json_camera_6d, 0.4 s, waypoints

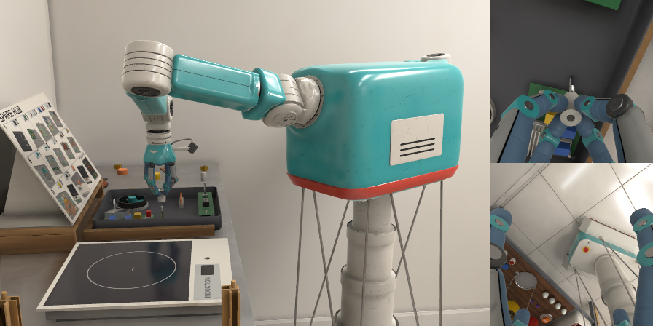R 352 -77 1863, 0 97 23, 24 22 -95, 126, tips 0 -73 123, 72 0 123, 0 72 123, -72 0 123. L -215 71 1383, 0 97 24, 91 9 -41, 12, tips 0 13 122, 13 0 123, 0 -13 123, -12 0 123. Base. Camera 1296, 0 -97 -24
{"right": {"position": [0.352, -0.077, 1.863], "rotation": [0.971, -0.057, 0.231, 0.238, 0.222, -0.946], "gripper": 0.126, "thumb": [0.000, -0.073, 0.123], "index": [0.072, 0.000, 0.123], "middle": [0.000, 0.072, 0.123], "ring": [-0.072, 0.000, 0.123]}, "left": {"position": [-0.215, 0.071, 1.383], "rotation": [0.416, -0.217, 0.883, 0.909, 0.095, -0.406], "gripper": 0.012, "thumb": [0.000, 0.013, 0.122], "index": [0.013, 0.000, 0.123], "middle": [0.000, -0.013, 0.123], "ring": [-0.012, 0.000, 0.123]}, "base": [0.000, 0.000, 0.000]}

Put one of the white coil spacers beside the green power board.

{"right": {"position": [0.352, -0.077, 1.863], "rotation": [0.974, -0.059, 0.220, 0.228, 0.216, -0.950], "gripper": 0.126, "thumb": [0.000, -0.073, 0.123], "index": [0.072, 0.000, 0.123], "middle": [0.000, 0.072, 0.123], "ring": [-0.072, 0.000, 0.123]}, "left": {"position": [-0.215, 0.089, 1.386], "rotation": [0.421, -0.208, 0.883, 0.907, 0.093, -0.410], "gripper": 0.000, "thumb": [0.000, 0.000, 0.115], "index": [-0.006, 0.000, 0.111], "middle": [0.000, 0.006, 0.112], "ring": [0.006, 0.000, 0.111]}, "base": [0.000, 0.000, 0.000]}
